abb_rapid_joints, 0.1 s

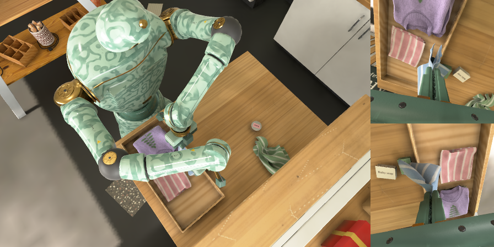R joints 119 11 -95 67 -118 129 13, 576 -73 194, -18 -9 -98, -4 -99 10, 2. L joints 140 2 -111 96 -87 75 -118, 487 -64 196, 16 -10 -98, 4 99 -10, 2. Torso joints 179. Base. Camera 648 -203 1011, -25 24 -94, 71 71 -1
T_ROB_R: MoveAbsJ [118.8,11.2,-95.0,66.7,-118.3,128.7,12.6], vmax, fine, tool0;
T_ROB_R: g_MoveTo 2.1;
T_ROB_L: MoveAbsJ [140.2,2.4,-110.9,96.1,-86.7,75.0,-117.6], vmax, fine, tool0;
T_ROB_L: g_MoveTo 2.3;
Set_torso [179.0];
Set_base [0.0,0.0,0.0];

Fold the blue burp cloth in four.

T_ROB_R: MoveAbsJ [120.9,15.1,-99.4,66.7,-119.0,130.4,9.2], vmax, fine, tool0;
T_ROB_R: g_MoveTo 0.8;
T_ROB_L: MoveAbsJ [137.1,-2.9,-109.1,87.2,-86.1,74.2,-121.3], vmax, fine, tool0;
T_ROB_L: g_MoveTo 0.8;
Set_base [0.1,-0.2,0.0];
